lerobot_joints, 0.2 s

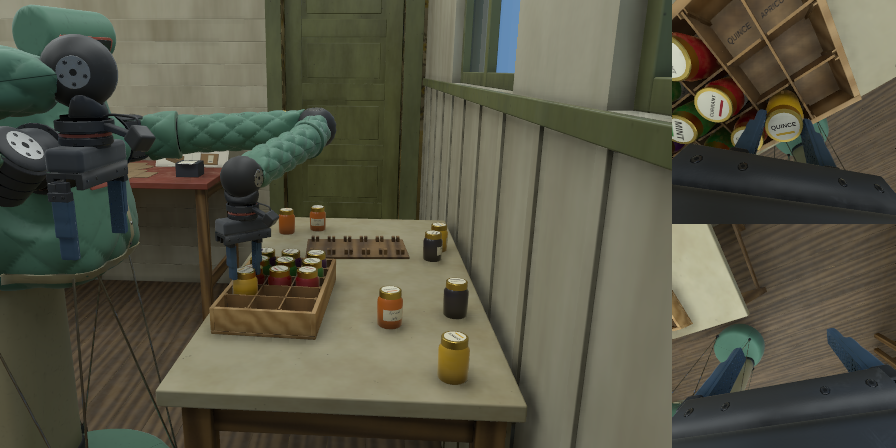R joints 44 106 -29 120 -73 98 -158, 484 -626 314, 0 0 -100, 0 -100 0, 110. L joints 94 15 -96 118 -90 83 59, 536 -152 101, 0 -1 -100, -70 -72 1, 46. Torso joints 605. Base. Camera 893 -1303 526, -13 96 -26, 99 14 0
{"right_j1.pos": 44.2, "right_j2.pos": 105.6, "right_j3.pos": -29.5, "right_j4.pos": 119.9, "right_j5.pos": -72.5, "right_j6.pos": 97.6, "right_j7.pos": -158.5, "right_grip.pos": 100, "left_j1.pos": 93.8, "left_j2.pos": 15.1, "left_j3.pos": -96.0, "left_j4.pos": 118.0, "left_j5.pos": -89.6, "left_j6.pos": 83.2, "left_j7.pos": 58.6, "left_grip.pos": 42, "t1.pos": 605.4, "forward.pos": 0.0, "left.pos": 0.0, "turn_left.pos": 0.0}

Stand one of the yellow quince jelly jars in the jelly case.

{"right_j1.pos": 44.2, "right_j2.pos": 105.6, "right_j3.pos": -29.5, "right_j4.pos": 119.9, "right_j5.pos": -72.6, "right_j6.pos": 97.6, "right_j7.pos": -158.5, "right_grip.pos": 100, "left_j1.pos": 93.0, "left_j2.pos": 15.0, "left_j3.pos": -96.8, "left_j4.pos": 117.8, "left_j5.pos": -90.6, "left_j6.pos": 82.7, "left_j7.pos": 58.6, "left_grip.pos": 33, "t1.pos": 605.5, "forward.pos": 0.0, "left.pos": 0.0, "turn_left.pos": 0.0}
